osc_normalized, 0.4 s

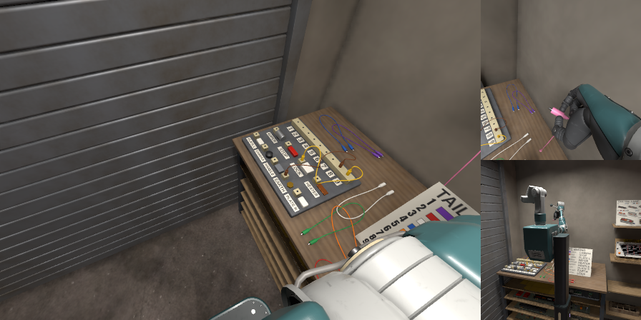R 226 -752 1417, 19 9 -98, 50 -86 2, 2, tips 19 34 107, 19 56 107, 6 46 63, -10 43 55, -22 42 50. Base. Head -25 52. Camera 119 -40 1593, 56 -26 -79, -42 -91 0

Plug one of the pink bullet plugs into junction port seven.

[0.005, 0.000, -0.001, 0.000, 0.000, 0.000, 0.99, 0.000, 0.000, 0.000, 0.000, 0.000, 0.000, 0.000, 0.000, 0.000, 0.000, 0.000, 0.000, 0.000, 0.000, 0.000, 0.569, 0.020, 0.000, 0.000, 0.000]
